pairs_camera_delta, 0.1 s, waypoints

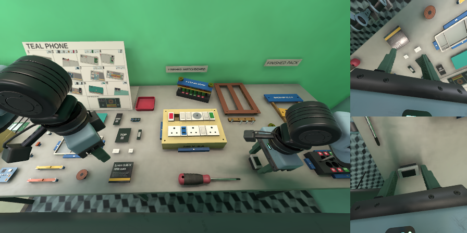R 276 148 416, 0 64 77, -3 -77 64, 55. L -209 90 346, -1 64 77, -68 -57 47, 55. Base. Head 0 50. Camera 448, 0 -64 -77

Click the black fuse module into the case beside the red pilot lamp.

R: position x=+0 y=+0 z=-1 grip=-40 | L: position x=+0 y=+0 z=+0 | base forward=+0 left=+0 turn_left=+0.0 | head pan=+0.9 tilt=-0.4
